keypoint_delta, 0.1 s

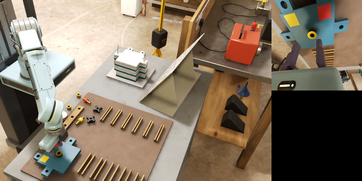R -271 869 639, 0 100 0, 39 0 92, 42. Base. Camera 962, 3 66 75, 100 -4 0

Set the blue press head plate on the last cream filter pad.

R501510501499500500499500500
